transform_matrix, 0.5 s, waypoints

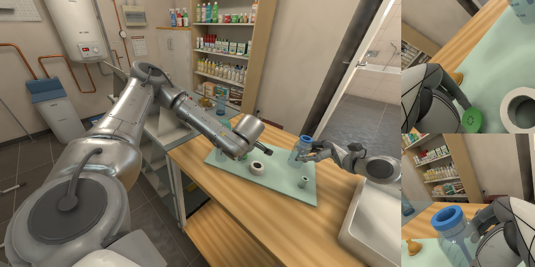R 723 63 79, -12 80 -58, 99 17 2, 49, tips 13 18 134, 25 83 135, 7 84 135, -11 80 132. L 624 247 28, -2 21 -98, -99 -11 0, 22, tips 14 -22 134, 17 -74 135, 7 -47 75, -11 -44 66. Base. Camera 122 58 500, 61 54 -58, 66 -75 0
right matrix: -0.113 0.986 -0.125 0.723 0.572 0.168 0.803 0.063 0.813 0.020 -0.583 0.079; gripper: 0.049; thumb: 0.013 0.018 0.134; index: 0.025 0.083 0.135; middle: 0.007 0.084 0.135; ring: -0.011 0.080 0.132
left matrix: 0.103 -0.994 -0.021 0.624 -0.973 -0.106 0.207 0.247 -0.209 -0.001 -0.978 0.028; gripper: 0.022; thumb: 0.014 -0.022 0.134; index: 0.017 -0.074 0.135; middle: 0.007 -0.047 0.075; ring: -0.011 -0.044 0.066
base: 0.000 0.000 0.000

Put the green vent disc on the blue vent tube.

right matrix: -0.114 0.986 -0.125 0.723 0.572 0.168 0.803 0.062 0.813 0.020 -0.583 0.078; gripper: 0.035; thumb: 0.010 0.034 0.132; index: 0.024 0.074 0.134; middle: 0.007 0.077 0.133; ring: -0.011 0.077 0.131
left matrix: 0.102 -0.994 -0.025 0.639 -0.973 -0.105 0.207 0.220 -0.208 0.004 -0.978 0.091; gripper: 0.008; thumb: 0.014 -0.027 0.133; index: 0.016 -0.069 0.135; middle: 0.007 -0.047 0.070; ring: -0.011 -0.045 0.062
base: 0.000 0.000 0.001
